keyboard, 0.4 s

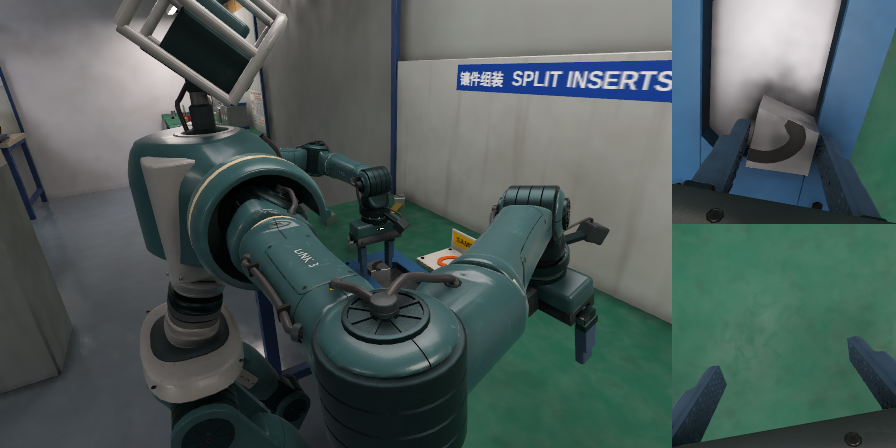R 277 367 438, 29 94 16, 50 0 -87, 101. L 72 452 789, 1 100 1, -92 1 -38, 55. Base. Camera 514, -2 39 92, 100 5 0

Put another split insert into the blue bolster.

R> d33 f8 w87 k3 q28 l1 x10 L> a1 r31 w2 k1 q2 z10
